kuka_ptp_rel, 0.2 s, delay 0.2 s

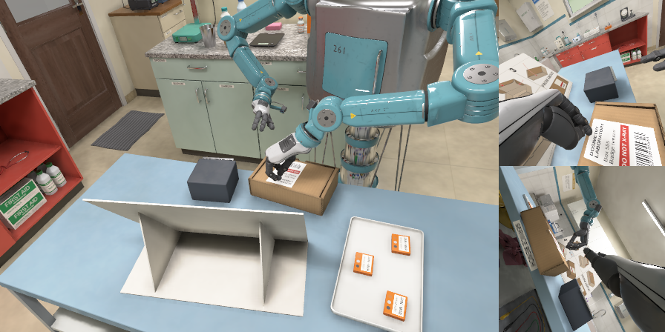R joints 41 66 -98 124 -69 -48 98, 390 -184 71, 72 13 -69, 49 61 62, 29, tips 56 104 74, 27 143 97, 4 154 102. L joints 79 30 -93 94 62 -43 46, 505 21 107, -14 -22 -97, -85 53 0, 0, tips 9 -48 118, 20 -38 119, 1 -53 126. Torso joints 381. Base. Camera 1012 478 676, -52 -59 -62, -69 72 -11

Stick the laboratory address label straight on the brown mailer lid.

R: PTP_REL {A1 2.60, A2 0.33, A3 -1.86, A4 2.37, A5 11.72, A6 3.05, A7 -9.95}
R: GRIP(29.7)
L: SET_thumb({thumb_x -0.1, thumb_y 5.0, thumb_z 2.2})
L: SET_index({index_x 0.6, index_y -3.2, index_z 1.0})
L: SET_middle({middle_x -0.2, middle_y -2.2, middle_z 1.1})
